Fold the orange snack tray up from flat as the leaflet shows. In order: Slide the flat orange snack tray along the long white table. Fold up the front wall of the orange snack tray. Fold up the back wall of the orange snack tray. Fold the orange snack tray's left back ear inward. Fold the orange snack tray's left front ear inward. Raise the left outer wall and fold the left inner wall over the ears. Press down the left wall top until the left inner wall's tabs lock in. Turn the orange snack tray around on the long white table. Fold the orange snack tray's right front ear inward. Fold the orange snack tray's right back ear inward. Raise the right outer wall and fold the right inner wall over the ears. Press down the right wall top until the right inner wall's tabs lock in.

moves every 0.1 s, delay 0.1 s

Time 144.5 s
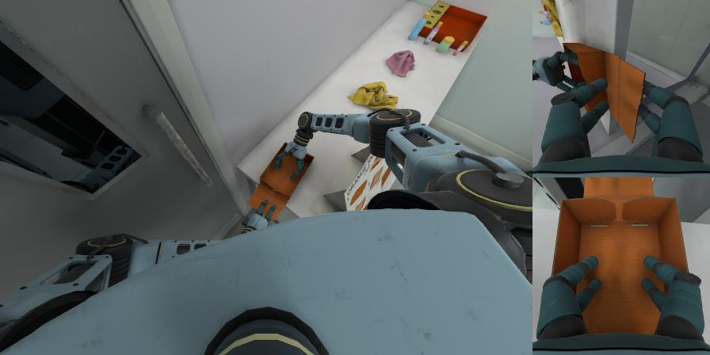C566 R524675330465577447416500554059t519462631i519537631m481538631r481462631e574585309 L505674288541557571472582451034t518525631i519475631m481474631r481526631e415606244 E483566

L509463516494498503500e498490520
L513462522492499504500e503487528
L516464529490500506500e509484535
L520469535489500506500e516484537
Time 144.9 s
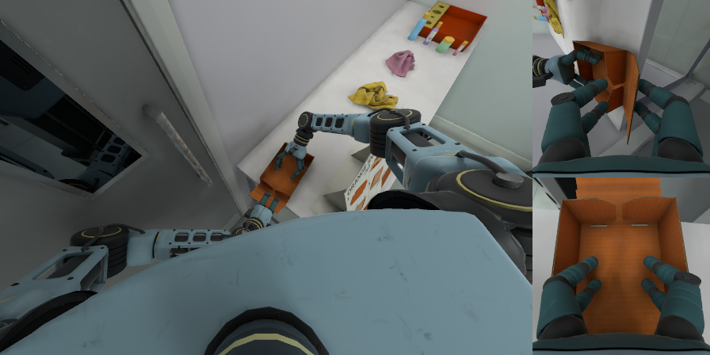C566 R524675330465577447416500554059t519462631i519537631m481538631r481462631e575584309 L508662294537563568469577445035t518526631i519475631m481474631r481526631e416602251 E483566

L522476539489500506500e523484537
L523484542490500505500
L523491543491500504500t501500500
Rm500516501r500494502 L522500542493500504500
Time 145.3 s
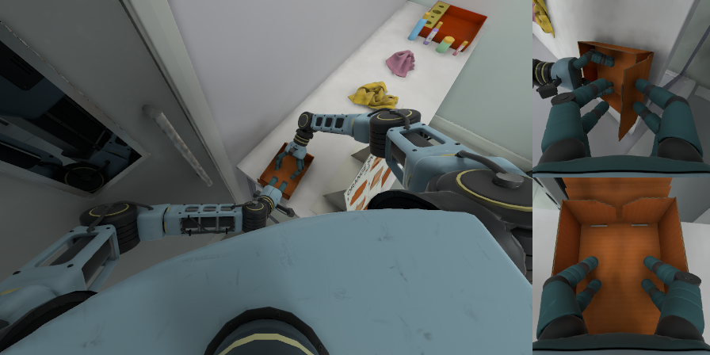C566 R524675330465577447416500554059t519462631i519537631m481538631r481462631e574584309 L515656306533573560465569437035t519525631i519475631m481474631r481526631e423598262 E483566

L520507538494500503500
L514506527
L507501514t499498500
L498489497500498499500t499498500
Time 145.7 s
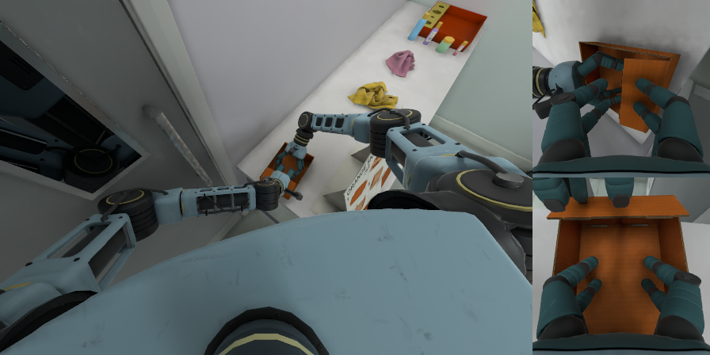C566 R523675330465577447416500554059t519462631i519537631m481538632r481463632e574584309 L520658315531577556463564433035t519526631i519475631m481474631r481526631e431596267 E483566

L490479483502497499500e484499497
L484477472503495499500e477500492
Rm500516499r500493500 L480480463502495499500e475503488
L477490454501495499500e475507481
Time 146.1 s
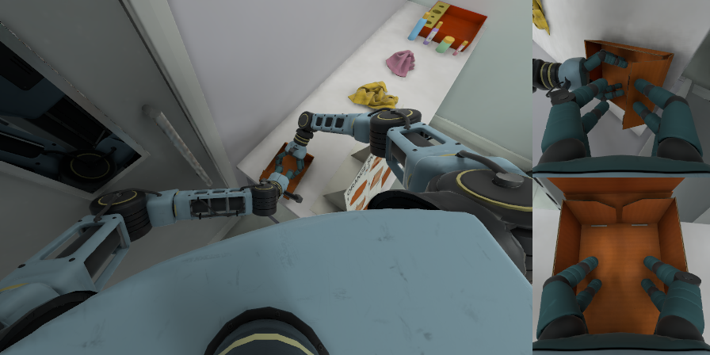C566 R524674330465577447416500554059t519462631i519537631m481538632r481462632e574584309 L516651307530575559466566433034t518525631i519475631m481474631r481526631e425596265 E483566

L475500446501495499500e475511476
L475511443t500501500e477512472
L475519444e479512470
L479528454e483511473
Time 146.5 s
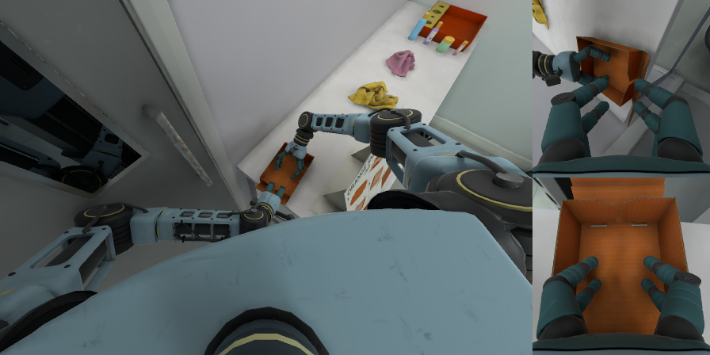C566 R524674330465577447416499555059t519462631i519537631m481538631r481462631e575584309 L508652290528574561469567433034t518525631i519475631m481474631r481526631e417599257 E483566

L482533466499501500500
L487531479499502500500
L491525489499503501500
L495516496
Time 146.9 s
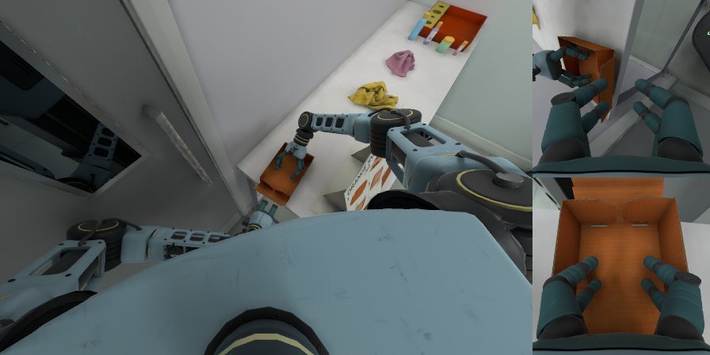C566 R524674330465577447416499555059t519462631i519537631m481538631r481462631e575584309 L503662281529574561468567433035t518526631i519475631m481474631r481526631e414602251 E483566

Rm500516499
hold
hold
hold
L502507508500501500500
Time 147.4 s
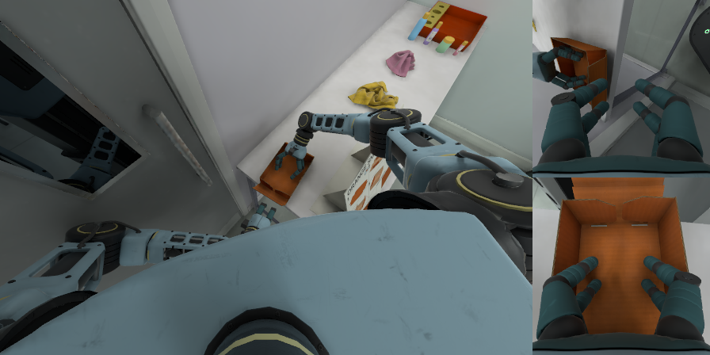C566 R524674330465577447416500554059t519462631i519537631m481538631r481462631e574584309 L503664280529575560467567433035t518526631i519475631m481474631r481526631e413602250 E483566

L504512514500502500500
L506509520
L508501522500502500500
L510493524500502499500e507493516
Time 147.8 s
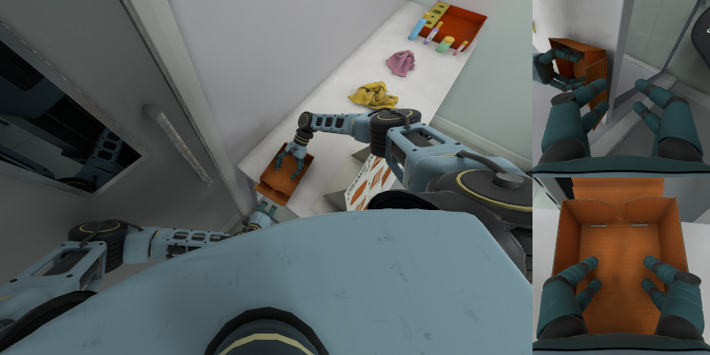C566 R524674330465577447416500554059t519462631i519537631m481538631r481462631e574584309 L504666284530574560466567434035t518526631i519475631m481474631r481526631e415602252 E483566

L511488526500502500500e507491518
L513488529499503500500
Rr500493501 L514492531499503500500
Rm500516500 L516496533498503501500
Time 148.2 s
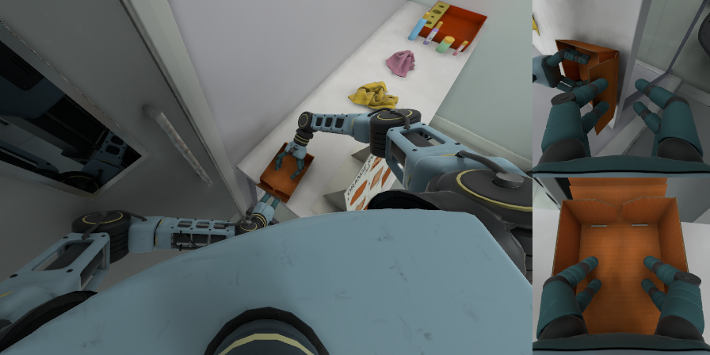C566 R524675330465577447416500554059t519462631i519537631m481538631r481462631e574584309 L508663292532574559464567435035t518526631i519475631m481474631r481526631e418599258 E483566

L516499534496503502500
L517503533493504504500
L516506531491504505500i500499500
L513509524489504506500
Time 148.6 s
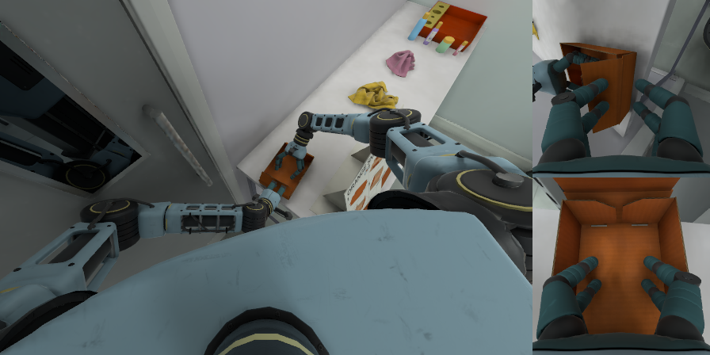C566 R524675330465577447416500554059t519462631i519537631m481538631r481462631e574584309 L513663302531578554460563433034t518526631i519475631m481474631r481526631e424597264 E483566

L510512518488503507500e523488520
L506512511489503506500
Rr500492501 L503510507492502505500
L502507504
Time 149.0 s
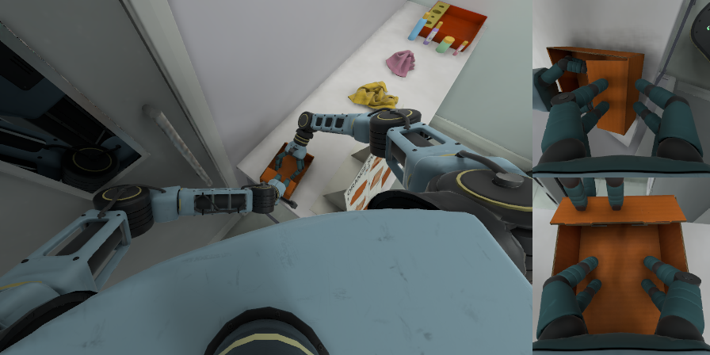C566 R524674330465577447416500554059t519462631i519537631m481538631r481462631e574584309 L516666307528586544454551428035t518526631i519475631m481475631r481526631e431593269 E483566

hold
hold
L500501502499500500500
hold
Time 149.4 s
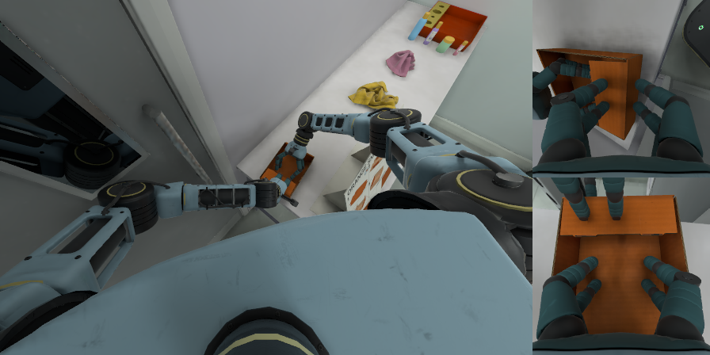C566 R524674330465577447416500554059t519462631i519537631m481538631r481462631e575584309 L516667307526587541452549427035t518526631i519475631m481475631r481526631e432593270 E483566

hold
Lm500499499
L500502502
L501505502
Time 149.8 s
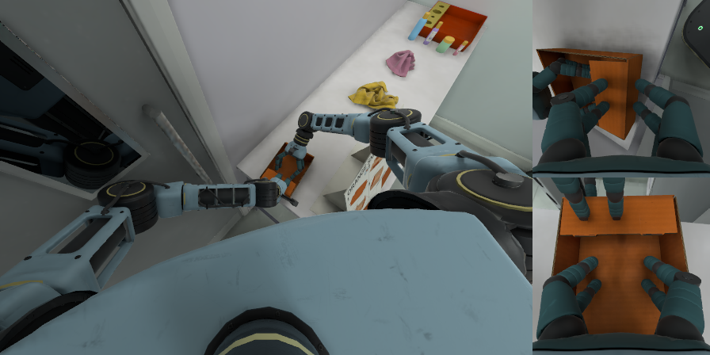C566 R524674330465577447416500554059t519462631i519537631m481538631r481462631e574584309 L516667307526587541452549427035t518526631i519475631m481475631r481526631e432593270 E483566

L501509503499500501500m500499500
Rm500517500 L501512503498500501500m500500501
L501514503498500501500
L500513501498500501500
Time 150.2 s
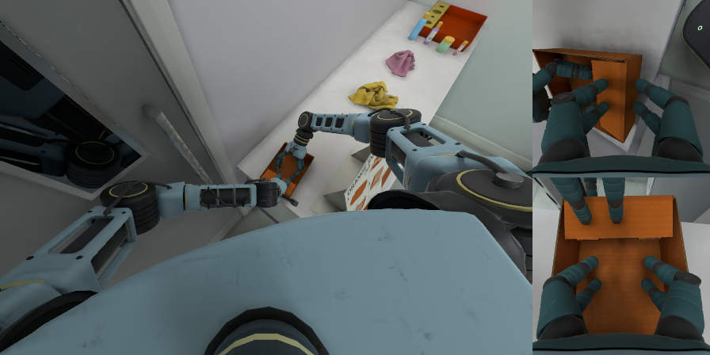C566 R524674330465577447416500554059t519462631i519537631m481538631r481462631e574584309 L516670308526588540452548426035t518526631i519475631m481475631r481526631e433594269 E483566

L499511500498500501500
L499507499498500501500
L499505500
Li500500501
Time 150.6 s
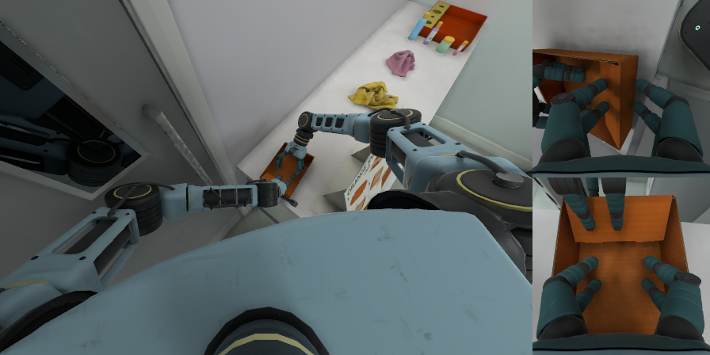C566 R524674330465577447416500555059t519462631i519537631m481538631r481462631e574584309 L516672307525589539452546426035t518526631i519475631m481475631r481526631e434595269 E483566

Li500500501
Rm500516500 Lm500499501
hold
Lt500495500r500495500
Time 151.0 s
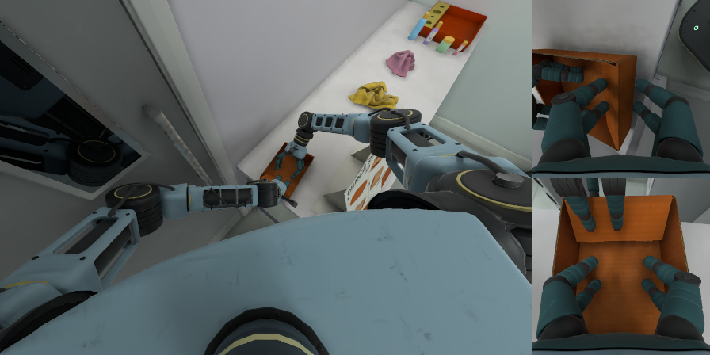C566 R524674330465577447416500555059t519462631i519537631m481538631r481462631e574584309 L516673307525589538451546425035t518526631i519474632m481474632r481526631e434595269 E483566

L500502502497500502500i500501500m500501500
L500503502493500504500t500495500r500495500
L500504503488500507500t500495500r500495500
L500505502485500510500t500495500r500495500
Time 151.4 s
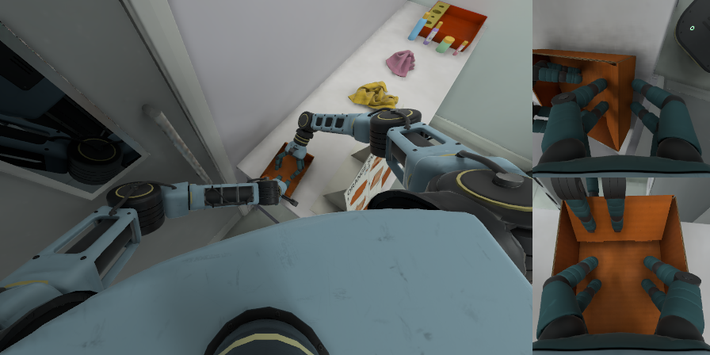C566 R524674330465577447416500555059t519462631i519537631m481538631r481462631e575584309 L516673307520593531450538422029t518519631i519474631m481474631r481520631e436594270 E483566

L501504502485500510500t500495500r500495500
L501503501486500509500t500495500r500495500
L501503501488500507500t500495500r500495500
L500503501490500506500t500495500r500495500
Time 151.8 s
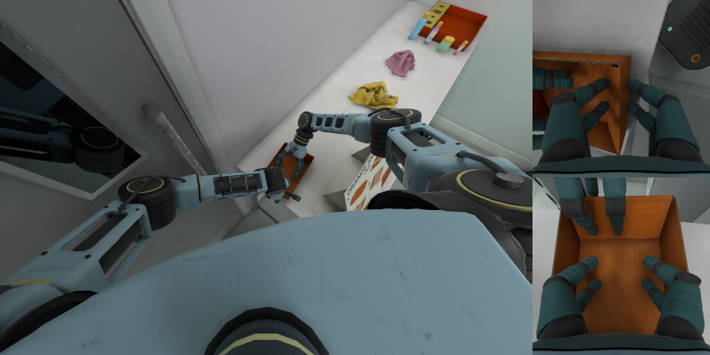C566 R523674330465577447416500555059t519462631i519537631m481538631r481462631e574584309 L516674307512597519447522418024t518514631i519474631m481474631r481515631e443592272 E483566

L500503501491500505500t500501500r500495500
L500502501492500505500t500496498i500508498m500508498r500494498
L500503501492500506500t500487494i500523492m500523492r500482491
L499503501491500506500t500478488i500535484m500535484r500470481
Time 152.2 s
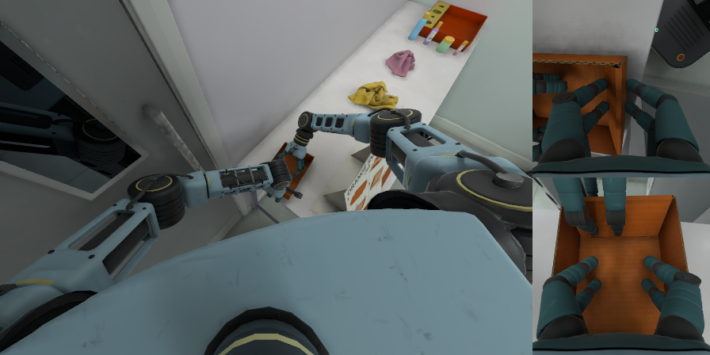C566 R523674330465577447416500555059t519462631i519537631m481538631r481462631e574584309 L515675307506599510446512417015t518511630i519479630m481479630r481510630e448591272 E483566

L499502501491500506500t500478487i500533482m500533482r500468478
L499501500491500505500t500480488i500528485m500528485
Rm500515500r500492500 L500499501493500504500t500483490i500520489m500520489r500473481
L500499501495500503500t500484491
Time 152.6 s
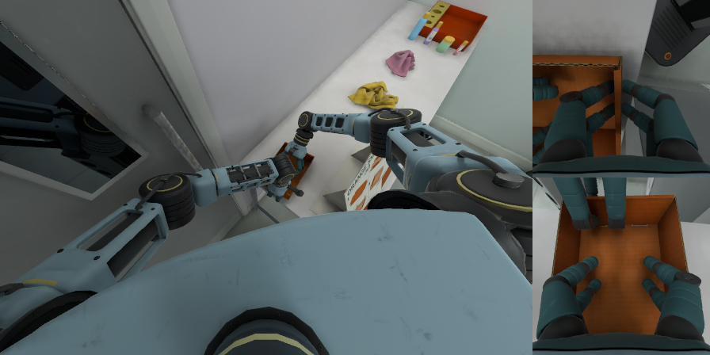C566 R523674330465577447416500555059t519462631i519537631m481539631r481462631e574584309 L515675306500600500446500416000t518506628i519489627m481489627r481506628e453591272 E483566

Rm500514500
R500508498 L500500500
R500499498498501501500r500492501
R499487498496502502500
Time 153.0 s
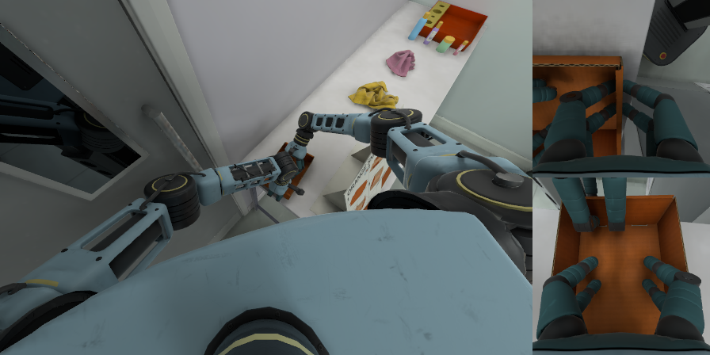C566 R524674329464577447416499555059t519462631i519537631m481541631r481461631e575584309 L515675306499600498446498416000t518506628i519489627m481489627r481505628e455591271 E483566

R496472498494504504500m500512500e514487502
R494458498492506505500m500496500r500499500
R489458498490508507500m500489500r500505499
R483466500488509509500m500487499r500507499
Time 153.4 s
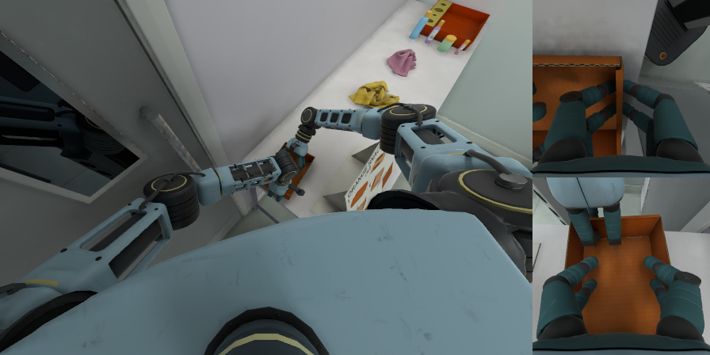C567 R522664328458571444420500560059t519462631i519537631m481547632r481456632e580580307 L515675305499600498446497416000t518506628i519489627m481489627r481505628e454590270 E483566

R474476504487511511500
R467483507486512513500
R464489505486513513500m500498500 L499500500
R463494500487513513500
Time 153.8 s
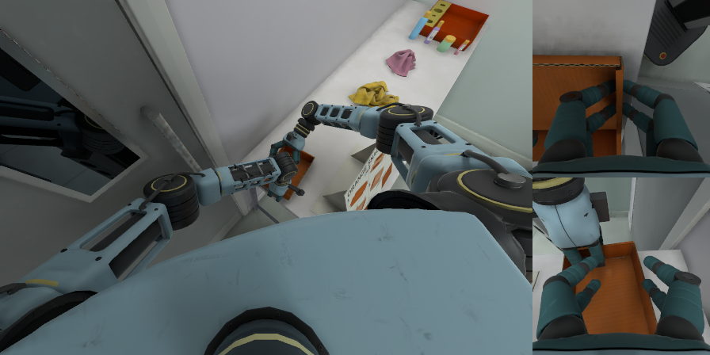C566 R512658330442556440428500569059t519462631i519537631m481539631r481462631e575583307 L515676305499600498446497416000t518506628i519489627m481489627r481505628e454590270 E483566

R462498490489512511500
R464501483492512510500
R470502482494509507500
R478501484496507505500
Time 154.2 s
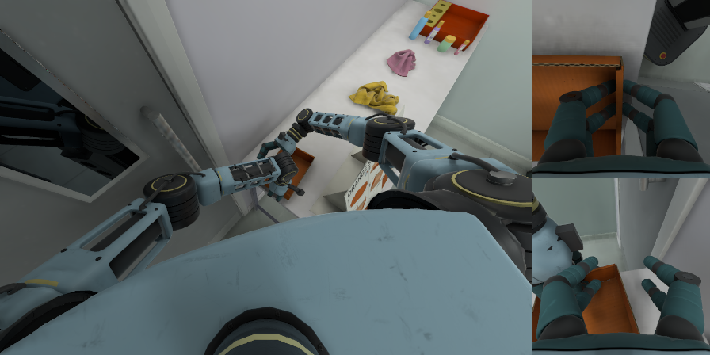C566 R501657327430542443437500578059t519462631i519537631m481538631r481462631e572589305 L515675305499600498446497416000t518506628i519489627m481489627r481505628e455590270 E483566

R487501490498504503500
R493500494
hold
hold
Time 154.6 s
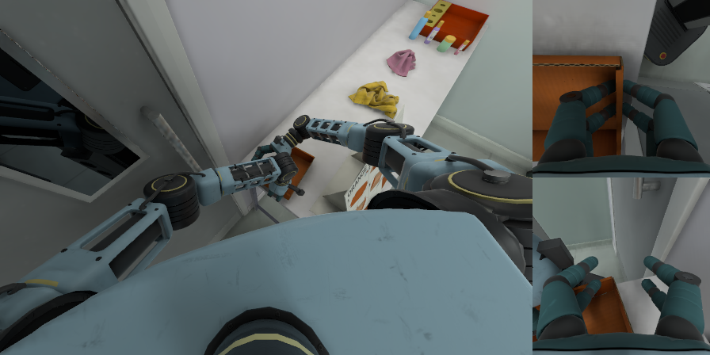C566 R497657325427539445440500580059t519462631i519537631m481538631r481462631e573590304 L515676305499600498446497416000t518506628i519489627m481489627r481505628e455590270 E483566

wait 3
L499499498
R499500498 L499499496
L499499495
hold
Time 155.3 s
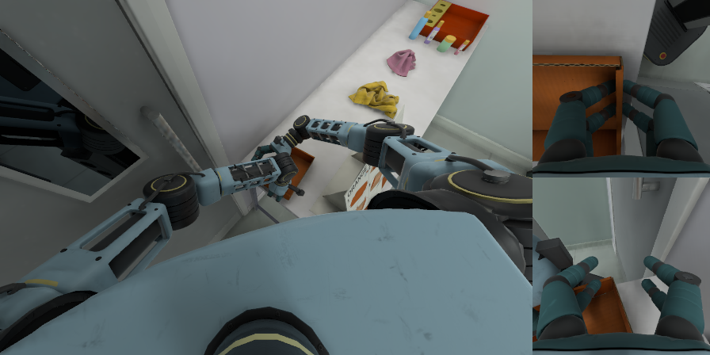C566 R497657325427539445440500580059t519462631i519537631m481538631r481462631e573590304 L515675304499600498446497416000t518506628i519489627m481489627r481505628e454591270 E483566

hold
hold
R499500498 Lt500483490i500520490m500520490r500473480
R497502494 Lt500486492i500515493m500516493r500477485
R494505490 Lt500488494i500512495m500512495r500480487
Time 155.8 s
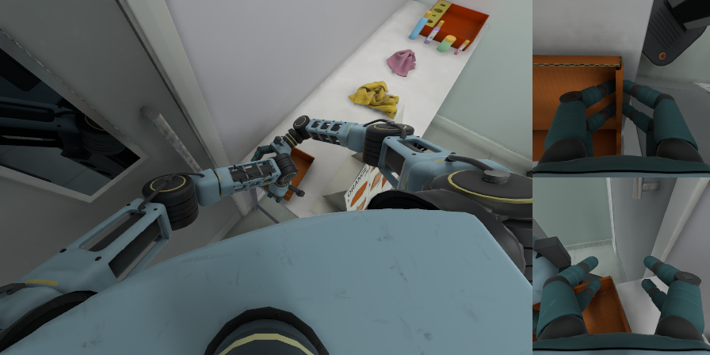C566 R497658324427540445440500580059t519462631i519537631m481538631r481462631e573590304 L515675304499600498446497416000t518505628i519489627m481489627r481505628e454591270 E483566

R493507488 Lt500490495i500510496m500510496r500482489
R494510490 L499499499i500509496m500509496r500483490
R496512494 Lt500491496i500508497m500509497r500484491
R498513497 Lt500492496m500508497r500485491
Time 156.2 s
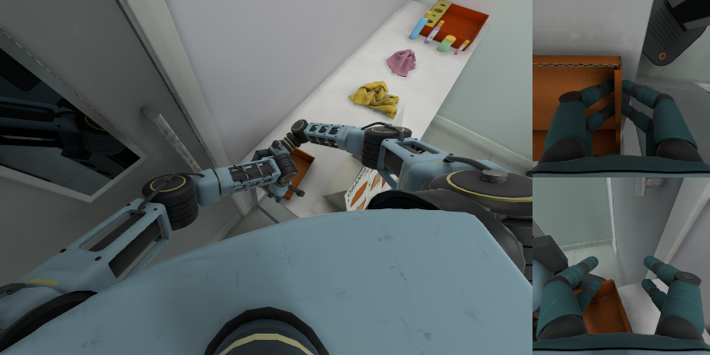C566 R495661321427539445440500580059t519462631i519537631m481538631r481462631e571592303 L515675304499600498446497416001t518505628i519487628m481487628r481504628e454591270 E483566

R500512498 Lt500493496r500486492
R501512498 Lt500494497i500509497r500487493
Rr500502501
R501511499 Li500509497r500488493
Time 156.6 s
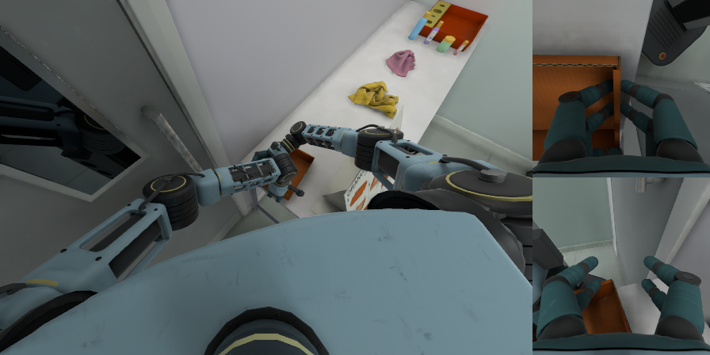C566 R495662322427538444440502580059t519462631i519537631m481538631r481461630e568593303 L515676305499600498446498416002t518505628i519486629m481486628r481504628e454591271 E483566

hold
Lm500509497
Lr500489493
hold
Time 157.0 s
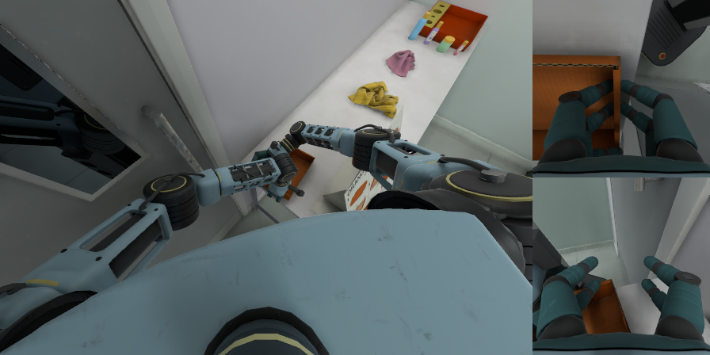C566 R495662323427539444440504580059t519462631i519537631m481538631r481461630e567593304 L515676305499600498446497416002t518505628i519486629m481486629r481504628e454591271 E483566

Rr500503502 Lt500496498i500506498m500507498r500492495
Lt500499499i500502499m500502499r500497498
R502510499r500504502 Lt500501500i500499500m500499500r500501500
Lt500503500i500497500m500497500r500503500
Lt500505500i500495500m500495500r500505500
Lt500517502i500486501m500486501r500517502
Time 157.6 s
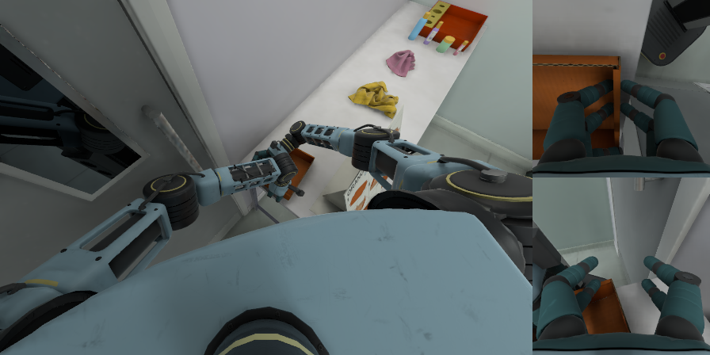C566 R495662323427539443440504580059t519462631i519537631m481538631r481461631e567593304 L515675305499600498446497416008t518508628i519484629m481483629r481507628e454591271 E483566

Rr500505501 Lt500516503i500488502m500487502r500517503
Lt500513503i500493502m500493502
Lt500506501i500499501m500500501r500508501
hold
